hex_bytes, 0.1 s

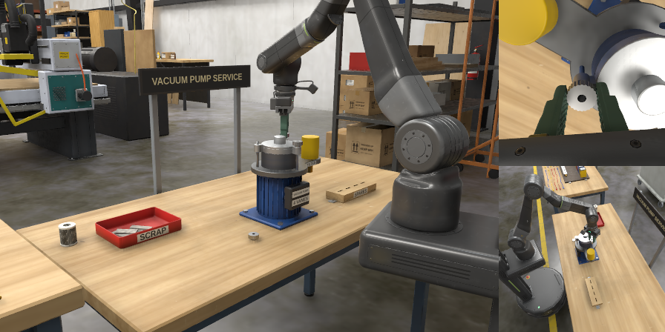R 111 262 1426, 0 100 0, -17 0 -99, 29. Base. Camera 514, 0 25 97, 100 0 0

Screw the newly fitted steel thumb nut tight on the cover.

800800800801801A23A5E800800800
